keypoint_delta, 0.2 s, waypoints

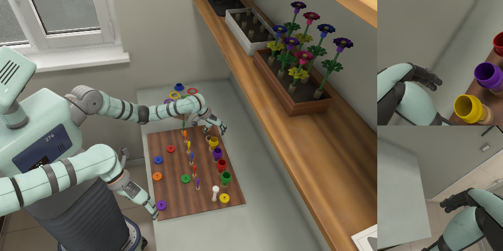R -134 733 343, 0 100 0, 83 0 -55, 81, tips 13 -10 103, 18 89 104, 3 90 105. L 131 951 823, -1 100 1, -100 -1 7, 70, tips 12 2 104, 18 -80 105, 3 -81 105. Base. Camera 1096, 1 74 67, 100 -1 0

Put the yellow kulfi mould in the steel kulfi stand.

R500500500 L501517495498500500507499497t500500500i500500500m500500500 B500500500
